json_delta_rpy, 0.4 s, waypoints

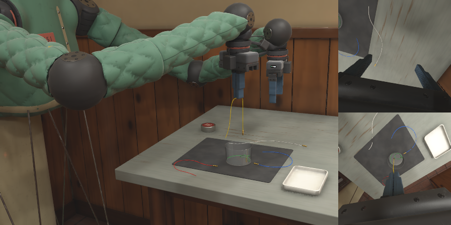R 782 19 206, 0 0 -100, 86 -50 0, 1. L 843 264 146, 0 0 -100, 0 100 0, 110. Camera 1086 -1061 487, -42 86 -28, 90 42 -6

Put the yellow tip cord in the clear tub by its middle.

{"right": {"position": {"x": 2.8, "y": -5.1, "z": -12.4}, "rotation": {"roll": -0.1, "pitch": -0.3, "yaw": 0.8}}, "left": {"position": {"x": -0.2, "y": -0.4, "z": 0.1}, "rotation": {"roll": 0.0, "pitch": -0.1, "yaw": 0.0}}}
